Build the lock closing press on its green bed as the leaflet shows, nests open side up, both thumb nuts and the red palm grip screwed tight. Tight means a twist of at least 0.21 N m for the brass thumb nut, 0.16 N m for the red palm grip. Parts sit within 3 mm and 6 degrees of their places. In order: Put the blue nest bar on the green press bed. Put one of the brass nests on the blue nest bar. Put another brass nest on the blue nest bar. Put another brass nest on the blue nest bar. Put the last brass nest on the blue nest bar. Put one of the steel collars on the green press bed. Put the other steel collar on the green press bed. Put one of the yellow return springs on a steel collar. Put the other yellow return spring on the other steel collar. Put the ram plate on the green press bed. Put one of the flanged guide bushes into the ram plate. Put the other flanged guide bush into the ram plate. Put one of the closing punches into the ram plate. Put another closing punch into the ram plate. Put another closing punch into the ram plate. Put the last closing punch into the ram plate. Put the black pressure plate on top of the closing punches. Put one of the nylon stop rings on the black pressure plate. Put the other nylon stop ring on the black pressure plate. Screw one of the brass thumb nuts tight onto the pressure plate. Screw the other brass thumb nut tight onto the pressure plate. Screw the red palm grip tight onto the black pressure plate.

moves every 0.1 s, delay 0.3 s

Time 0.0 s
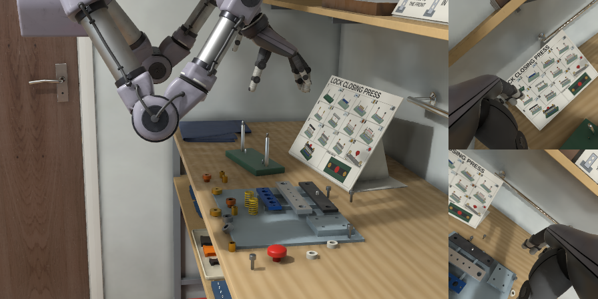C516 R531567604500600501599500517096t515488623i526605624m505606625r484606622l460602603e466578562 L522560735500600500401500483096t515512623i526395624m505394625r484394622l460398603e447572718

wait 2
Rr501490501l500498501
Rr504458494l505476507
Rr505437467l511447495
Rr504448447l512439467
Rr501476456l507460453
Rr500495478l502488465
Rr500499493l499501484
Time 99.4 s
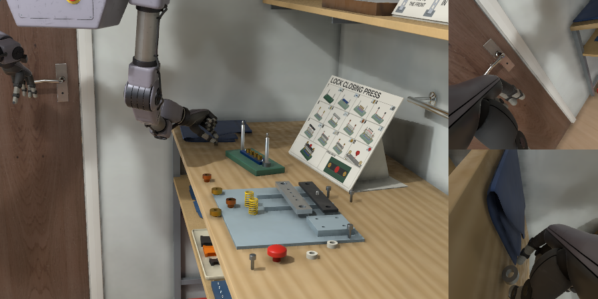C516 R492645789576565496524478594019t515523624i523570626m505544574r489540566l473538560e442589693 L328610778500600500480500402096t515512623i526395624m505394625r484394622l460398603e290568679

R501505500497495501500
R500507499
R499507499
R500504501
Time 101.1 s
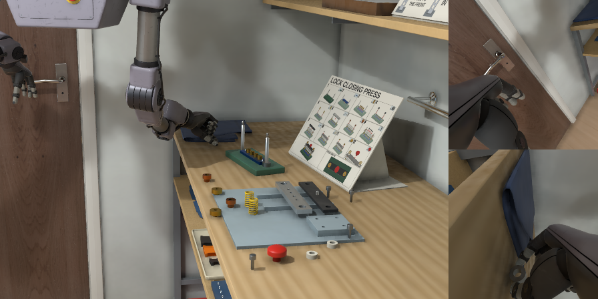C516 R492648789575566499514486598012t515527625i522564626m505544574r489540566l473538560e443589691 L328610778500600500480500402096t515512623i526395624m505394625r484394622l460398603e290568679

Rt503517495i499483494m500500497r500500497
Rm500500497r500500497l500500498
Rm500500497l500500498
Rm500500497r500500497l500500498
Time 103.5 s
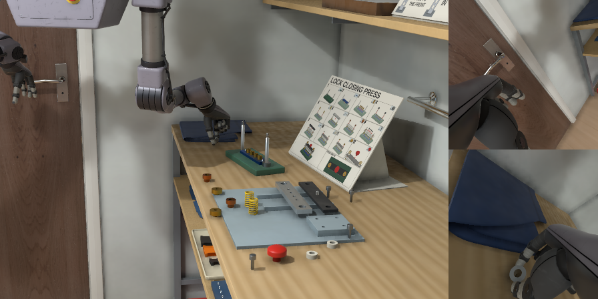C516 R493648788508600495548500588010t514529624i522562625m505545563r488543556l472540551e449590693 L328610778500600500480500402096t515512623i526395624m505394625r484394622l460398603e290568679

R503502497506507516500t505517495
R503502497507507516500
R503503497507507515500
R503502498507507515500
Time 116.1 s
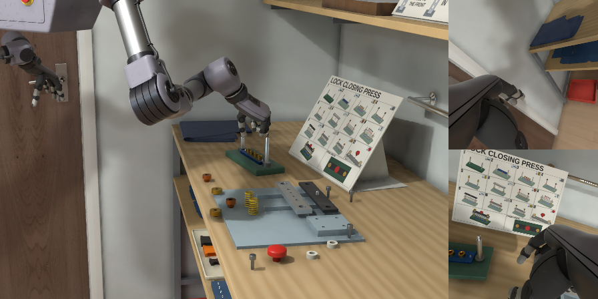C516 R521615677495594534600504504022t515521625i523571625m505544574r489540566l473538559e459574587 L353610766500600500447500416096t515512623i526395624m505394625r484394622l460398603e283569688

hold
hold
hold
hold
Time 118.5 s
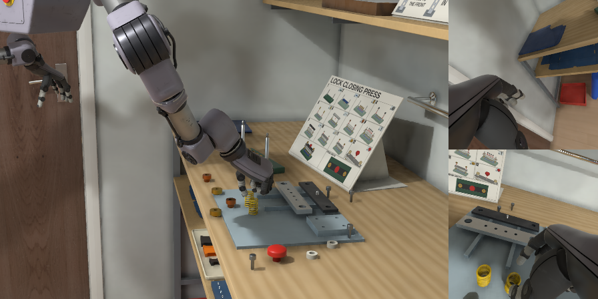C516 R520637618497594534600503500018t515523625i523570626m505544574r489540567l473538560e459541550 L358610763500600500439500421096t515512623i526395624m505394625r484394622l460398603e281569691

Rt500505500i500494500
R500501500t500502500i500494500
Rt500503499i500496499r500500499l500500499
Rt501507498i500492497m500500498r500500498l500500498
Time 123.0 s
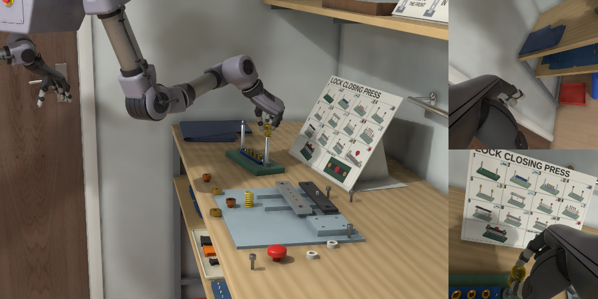C516 R534618712494594533600506500009t515529624i522562626m505545563r488542556l472540551e452585641 L358610763500600500439500421096t515512623i526395624m505394625r484394622l460398603e281568691

R500527499
R500526500
R500518500
R500509500t502509497i499492497r500501500l500501500
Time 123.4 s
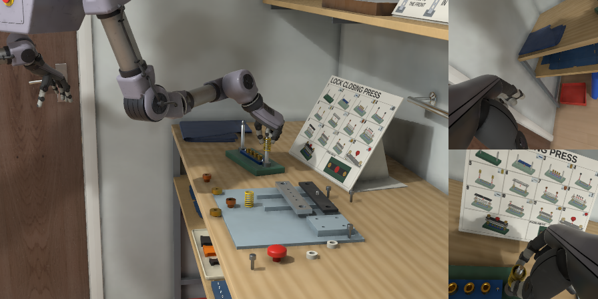C516 R534629712494594533600506500009t515529624i522562626m505545563r488542556l472540551e451585641 L358610763500600500439500421096t515512623i526395624m505394625r484394622l460398603e281568691

R500503500t501503499i500497499r500501500l500501500
Rt500499500i500501500r500499500l500499500
Rr500499500l500499500
Rt500499500i500501500
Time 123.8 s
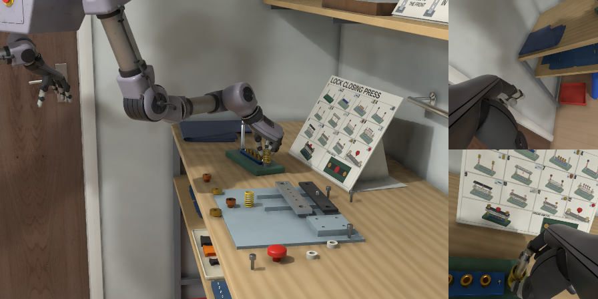C516 R534636712494594533600506500009t515529624i522562626m505545563r488542556l472540551e450585641 L358610763500600500439500421096t515512623i526395624m505394625r484394622l460398603e281568691

Ri500501500
Rt500497500i500503500
Rt500496500i500505500m500499503r500499503l500499502
Rt500497500i500504500m500499507r500499505l500499504
Ri500502500m500498507r500499507l501498505
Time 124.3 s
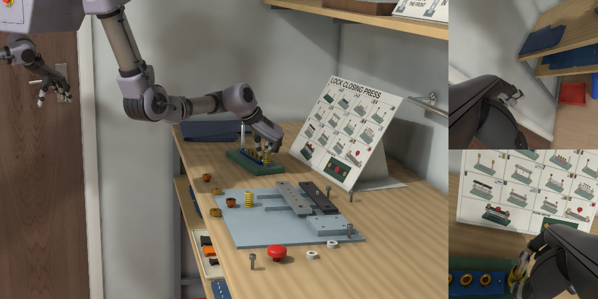C516 R534637712494594533600506500012t514527624i522564626m505545563r488542556l472539551e450585641 L358610763500600500439500421096t515512623i526395624m505394625r484394622l460398603e281568691

Rm500500506r500499506l500499505
Rm500500505r500499505l500500504
Rl500500503
Rl500500502
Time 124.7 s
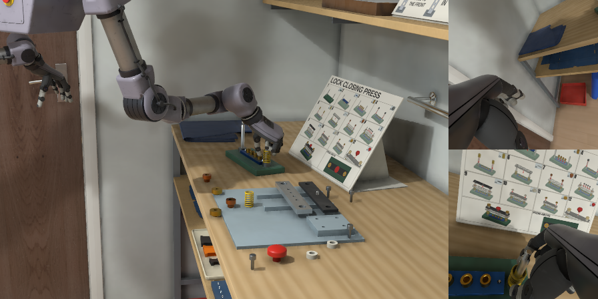C516 R534637712494594533600506500017t514524624i522569626m505543568r488541560l473538554e450585641 L358610763500600500439500421096t515512623i526395624m505394625r484394622l460398603e281568691

hold
R500498500t500499500i500501500
R500488500
R499478496
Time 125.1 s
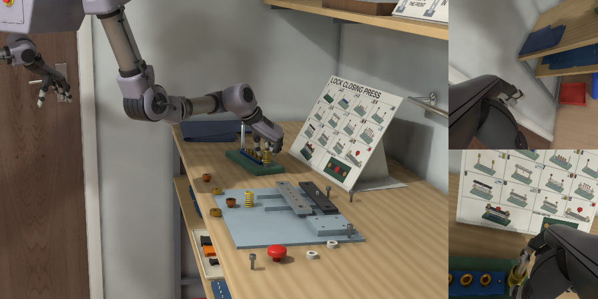C516 R534637712494594533600506500017t514524624i522569626m505543574r489540566l473537559e450585641 L358610763500600500439500421096t515512623i526395624m505394625r484394622l460398603e281568691

R497477480t501500500
R493482462
R491489450
R490495449500500500500
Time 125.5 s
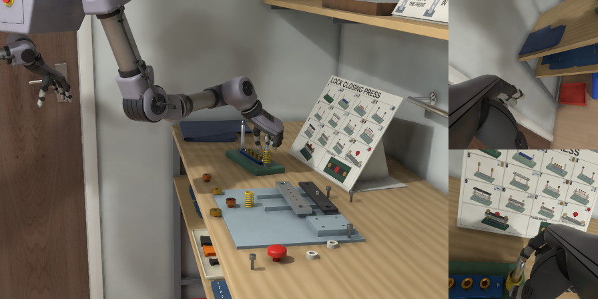C516 R534631710495594534600506500018t514523624i522570626m505543574r489540566l473537559e450586640 L358610763500600500439500421096t515512623i526395624m505394625r484394622l460398603e281568691

R491498450500500499500
R490499447
R490500447
R491501449
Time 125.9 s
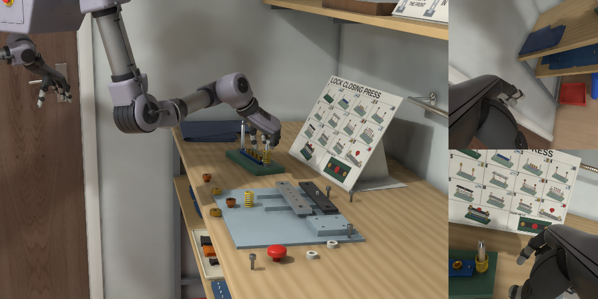C516 R529626690495594533600505499018t515523624i522570626m505543574r489540566l473537559e448588621 L358610763500600500439500421096t515512623i526395624m505394625r484394622l460398603e281568691

R491503449501500500500
R491504447
R491505448500500499500
R491506450
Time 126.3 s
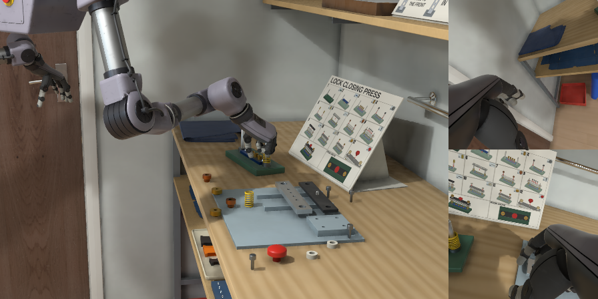C516 R525626668496594533600505499018t515523624i522570626m505543574r489540566l473537559e447584594 L358610763500600500439500421096t515512623i526395624m505394625r484394622l460398603e281568691

R490508449
R491510452501500500500
R493513461
R495515474
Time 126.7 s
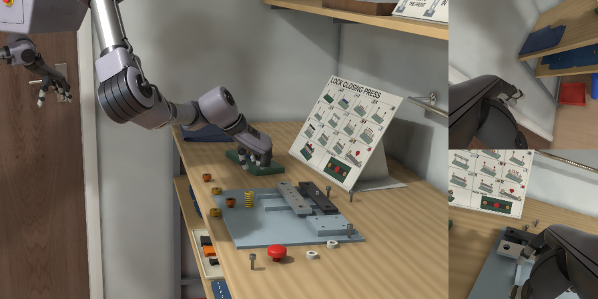C516 R521629646497594534600504499018t515523624i522570626m505543574r489540566l473537559e450567567 L358610763500600500439500421096t515512623i526395624m505394625r484394622l460398603e281568691

R497510488500499500500
hold
hold
hold
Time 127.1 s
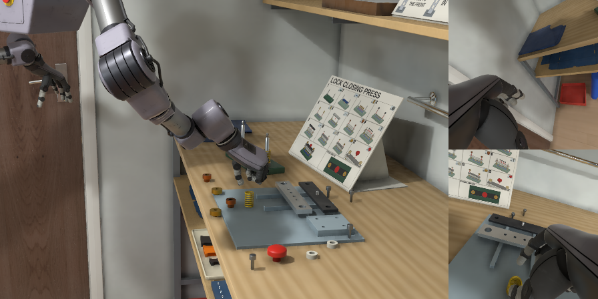C516 R517634631497594534600504499018t515523624i522570626m505543574r489540566l473537559e453552555 L358610763500600500439500421096t515512623i526395624m505394625r484394622l460398603e281568691

R500500500
hold
R500503500
R500510501
R500515501500501500500
R499516501
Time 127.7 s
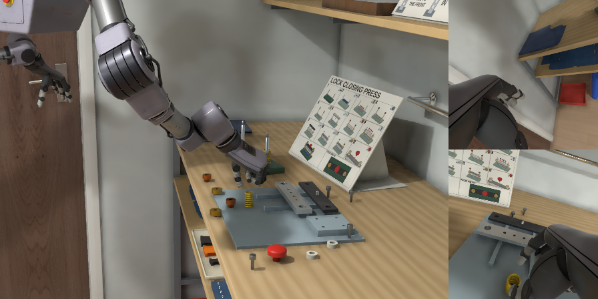C516 R517635631497594534600503500018t515523624i522570626m505543574r489540566l473537559e452552554 L358610763500600500439500421096t515512623i526395624m505394625r484394622l460398603e281568691

R500514500t500504500i500496500
R500510500t500505500i500494500
R500506500t500505500
R500503500t500505500i500494500
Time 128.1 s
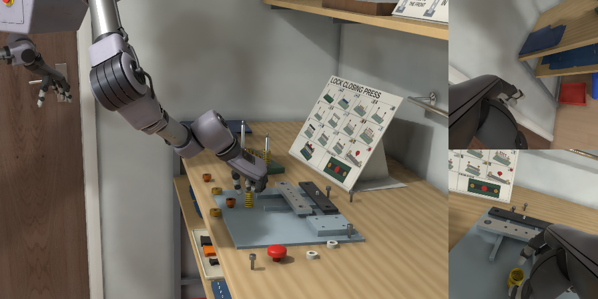C516 R517641631497594534600504499018t515523624i522570626m505543574r489540566l473537559e447559558 L358610763500600500439500421096t515512623i526395624m505394625r484394622l460398603e281569691

Rt500504500i500494500
Rt500502499i500497499
Rt501506498i500494497m500500499r500500499l500500499
Rt501511497i499490496m500500497r500500497l500500497
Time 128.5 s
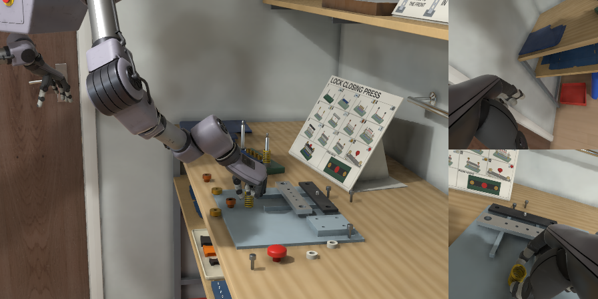C516 R517643631497594534600503499010t515528625i522564626m505543574r489540566l473537559e445562560 L358610763500600500439500421096t515512623i526395624m505394625r484394622l460398603e281568691

Rt501512497i499489496
Rm500500497r500500497
Rm500500497r500500497l500500498
Rm500500497l500500498
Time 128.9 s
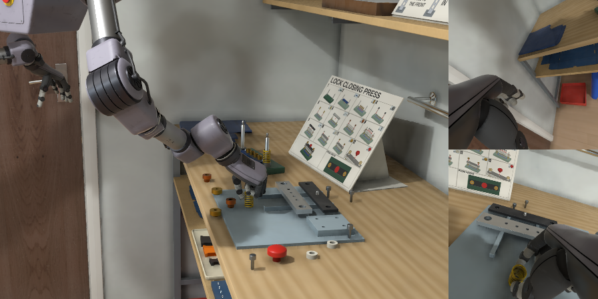C516 R517643631497594534600503499009t515529624i522562625m505543572r489540564l473538557e445562560 L358610763500600500439500421096t515512623i526395624m505394625r484394622l460398603e281568691

R500498501t503511497m500500497r500500497l500500498
R500490508500499500500m500500497r500501497l500501498
R500482517500498500500
R500477531500496500500m500500497r500501498l500501498
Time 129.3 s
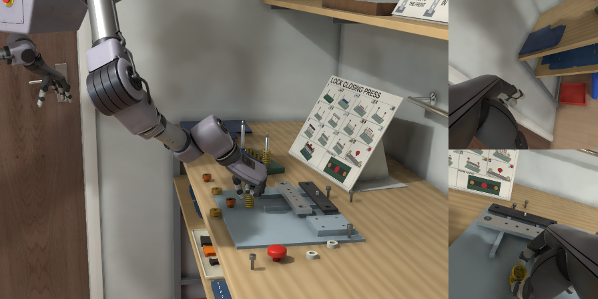C516 R517643632497594534600503499009t514529624i522562625m505543568r489540561l473537555e445562560 L358610763500600500439500421096t515512623i526395624m505394625r484394622l460398603e281568691

R499475543500494500500
R499477549500494500500m500501498r500501498l500501498
R499479551500494500500
R499481552500493500500
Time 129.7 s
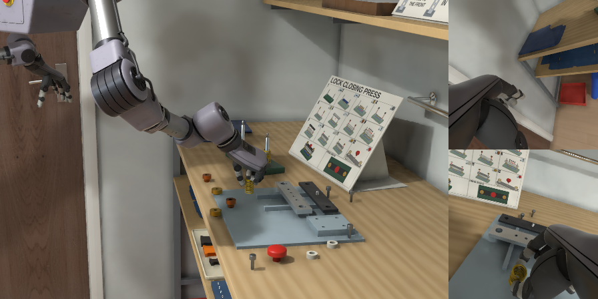C516 R518636639496594534600503503008t515529624i522562625m505543566r488541558l473538553e447562561 L358610763500600500439500421096t515512623i526395624m505394625r484394622l460398603e281568691

R499482552500493500500m500501499r500501499l500501499
R500483553500493500500
R499484553500494500500
R499484553500494500500
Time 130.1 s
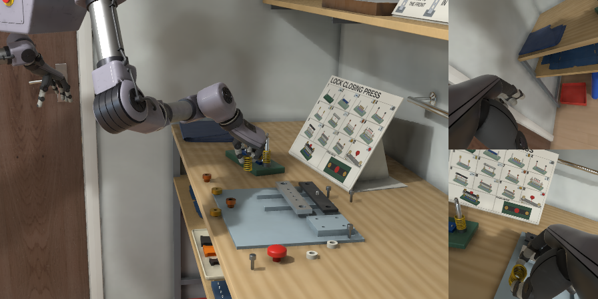C516 R517626663493594533599503513009t515529624i522562625m505544564r488542556l472539551e445575576 L358610763500600500439500421096t515512623i526395624m505394625r484394622l460398603e281569691

R499485552500493500500
R500486552500493500500
R500487554500494500500
R499488554500494500500
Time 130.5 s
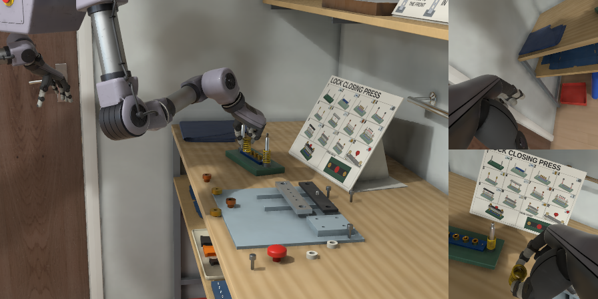C516 R517619685490594533597503522009t515529624i522562625m505545563r488543555l472540551e443587601 L358610763500600500439500421096t515512623i526395624m505394625r484394622l460398603e281569690

R499488554500493500500
R499489553500493500500
R499490554501494500500
R499492555501494500500
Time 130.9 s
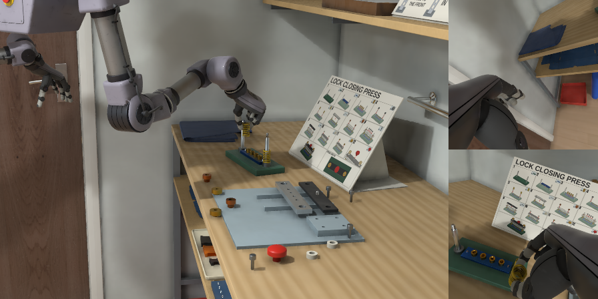C516 R517614708486594531595503532009t515529624i522562625m505545563r488543555l472540551e443589627 L358610763500600500439500421096t515512623i526395624m505394625r484394622l460398603e281569690

R499493553500493500500
R499495553500493500500
R499498553500494500500
R499505543500495499500
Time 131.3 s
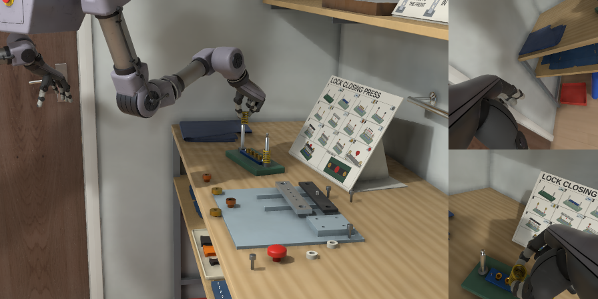C516 R517610731483594530591503541009t515529624i522562625m505545563r488543555l472540550e445584650 L358610763500600500439500421096t515512623i526395624m505394625r484394622l460398603e281569691

R500510529501497499500
R500509513501499500500
hold
hold
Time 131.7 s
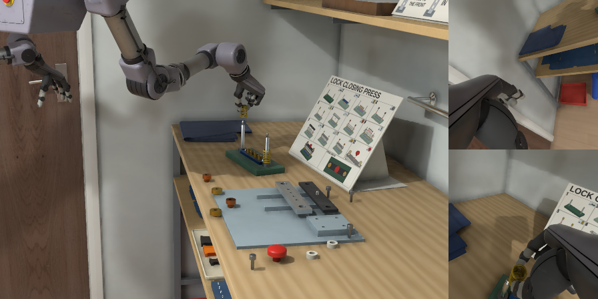C516 R517610751481594528587503549009t515529624i522562625m505545563r488543555l472540550e448575666 L358610763500600500439500421096t515512623i526395624m505394625r484394622l460398603e281569691

R500501499
hold
R500502500498500502500
R500504500496500503500
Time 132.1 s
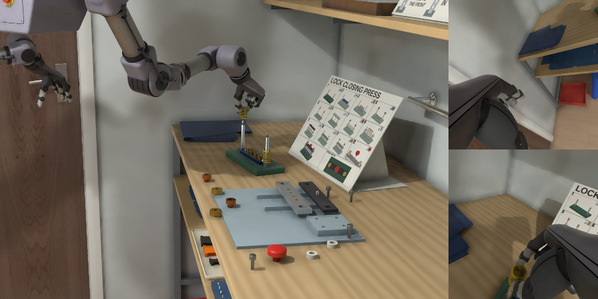C516 R517612753480594528587503549009t515529624i522562625m505545563r488543555l472540550e449574668 L358610763500600500439500421096t515512623i526395624m505394625r484394622l460398603e281568691

R501506500
R500509500499500501500
R499512500
R500514500
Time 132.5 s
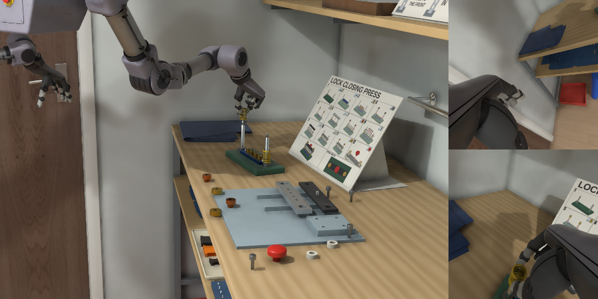C516 R517613753478594525587507549009t515529624i522562625m505545563r488543555l472540550e450573669 L358610763500600500439500421096t515512623i526395624m505394625r484394622l460398603e281568691

R500519500
R500525499
R500527500
R500527500
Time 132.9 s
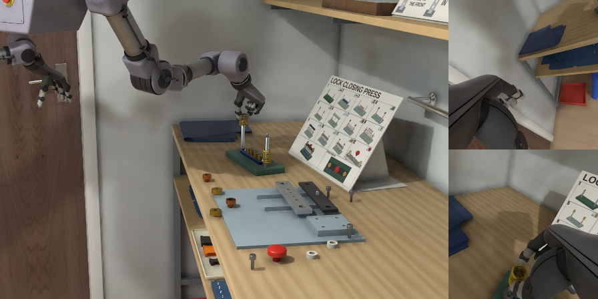C516 R517619753477594525587508549009t515529624i522562625m505545563r488543555l472540550e451572669 L358610763500600500439500421096t515512623i526395624m505394625r484394622l460398603e281568691

R500526500
R500526499
R501517500
R501509500t502508498i499492498
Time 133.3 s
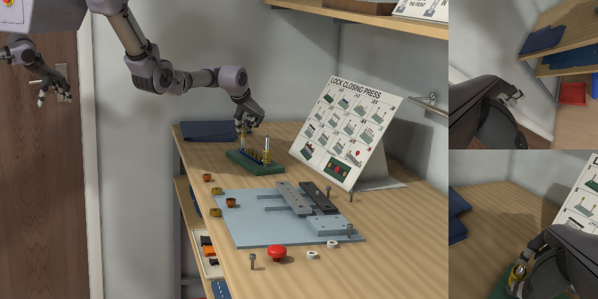C516 R517630753477594525587508549009t515529624i522562625m505545563r488543555l472540550e452572669 L358610763500600500439500421096t515512623i526395624m505394625r484394622l460398603e281568691

R500503500t501503499i500497499
Rt500499500i500501500
R499501500
R500501500t500499500i500501500
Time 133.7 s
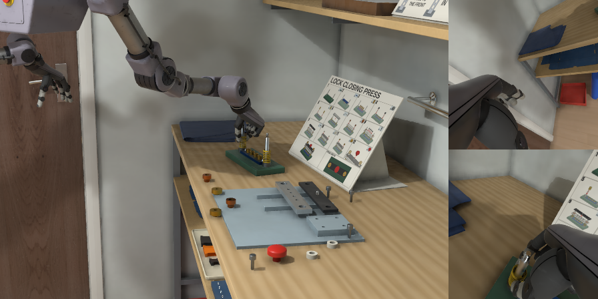C516 R517637753477594525587508549010t515529624i522563625m505545563r488543555l472540550e453571670 L358610763500600500439500421096t515512623i526395624m505394625r484394622l460398603e281568691

Ri500501500
Rt500497500i500503500
hold
Rt500498500m500500501r500500501l500500501
Ri500501500m500499505r500499505l500499504
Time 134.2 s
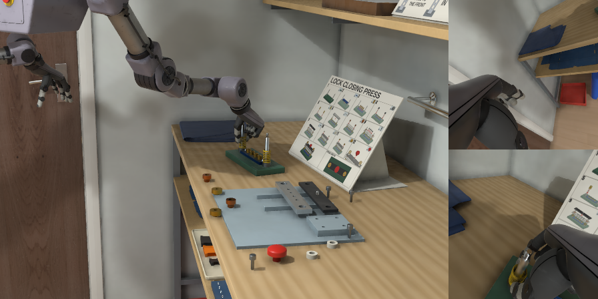C516 R517637753477594525587508549012t515527624i522565625m505545563r488543555l472540550e453571670 L358610763500600500439500421096t515512623i526395624m505394625r484394622l460398603e281568691

Ri500501500m500500506l500499505
Rm500500506r500499505
Rt500499500i500501500m500500506r500499505l500499504
Rm500499505r500499505l500499504
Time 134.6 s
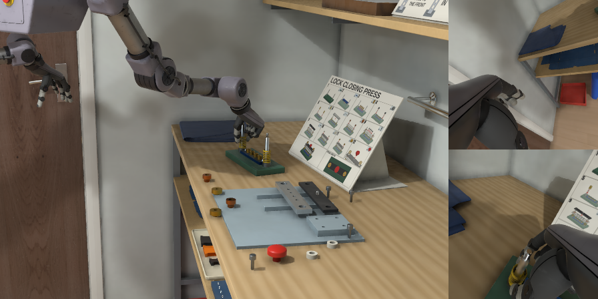C516 R517637753477594525587508549016t515525624i522567625m505545564r488542557l472540552e453571670 L358610763500600500439500421096t515512623i526395624m505394625r484394622l460398603e281568691

Rr500499504l500499503
R500498500t500498500i500502500l500499502
R500488500m500500501
R500477500
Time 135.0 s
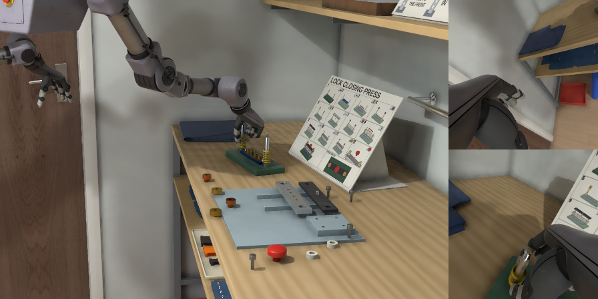C516 R517637753477594525587508549017t515525624i522568625m505544572r489541564l473538557e453571670 L358610763500600500439500421096t515512623i526395624m505394625r484394622l460398603e281568691

R500463501
R500455501
R500459500
R500470500
